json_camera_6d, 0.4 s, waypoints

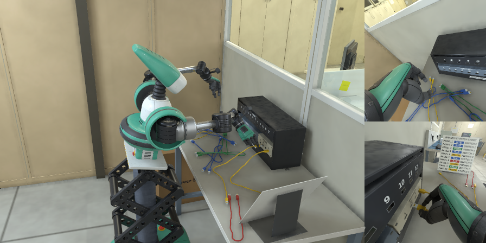R 422 131 1935, 54 75 39, 21 33 -92, 3, tips 17 33 124, 16 57 125, 7 45 63, -10 43 55, -22 42 50. L 217 -166 2128, 18 94 28, -58 33 -74, 14, tips 15 -26 125, 15 -67 126, 7 -43 74, -10 -40 66, -21 -39 60. Base. Camera 1776, 0 -91 -41
{"right": {"position": [0.422, 0.131, 1.935], "rotation": [0.817, -0.576, -0.017, 0.213, 0.329, -0.920], "gripper": 0.003, "thumb": [0.017, 0.033, 0.124], "index": [0.016, 0.057, 0.125], "middle": [0.007, 0.045, 0.063], "ring": [-0.010, 0.043, 0.055], "little": [-0.022, 0.042, 0.050]}, "left": {"position": [0.217, -0.166, 2.128], "rotation": [0.795, 0.035, -0.606, -0.581, 0.333, -0.743], "gripper": 0.014, "thumb": [0.015, -0.026, 0.125], "index": [0.015, -0.067, 0.126], "middle": [0.007, -0.043, 0.074], "ring": [-0.010, -0.040, 0.066], "little": [-0.021, -0.039, 0.060]}, "base": [0.000, 0.000, 0.000]}

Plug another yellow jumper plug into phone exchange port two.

{"right": {"position": [0.429, 0.129, 1.938], "rotation": [0.827, -0.560, 0.042, 0.228, 0.267, -0.936], "gripper": 0.000, "thumb": [0.018, 0.042, 0.122], "index": [0.018, 0.047, 0.122], "middle": [0.007, 0.044, 0.063], "ring": [-0.010, 0.043, 0.056], "little": [-0.022, 0.042, 0.050]}, "left": {"position": [0.217, -0.166, 2.128], "rotation": [0.795, 0.035, -0.606, -0.581, 0.333, -0.743], "gripper": 0.014, "thumb": [0.016, -0.026, 0.125], "index": [0.015, -0.067, 0.126], "middle": [0.007, -0.044, 0.074], "ring": [-0.010, -0.040, 0.066], "little": [-0.021, -0.039, 0.059]}, "base": [0.000, 0.000, 0.000]}
